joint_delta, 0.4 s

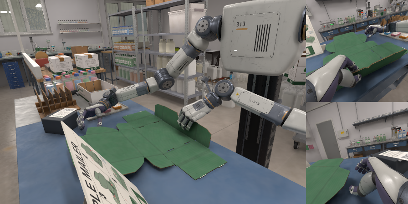R joints 16 37 11 50 114 -50 -43, 608 -492 36, 48 68 -55, 88 -33 35, 52, tips 14 13 124, 21 80 125, 4 80 125, -12 81 122, -28 83 109. L joints 30 13 -82 115 -2 -67 82, 328 -172 49, -7 -48 -88, -94 32 -10, 0, tips 16 -42 123, 20 -54 125, 5 -54 124, -12 -54 123, -28 -53 109. Torso joints 778. Base. Camera 933 279 428, -64 -68 -35, -71 70 -5

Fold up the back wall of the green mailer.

R507495502490501504496499t500500500i500500500m500499500r500501500l500500500 L500499500491505501500500t502474486i499517492m500506497r500501500l500500500 B500500500
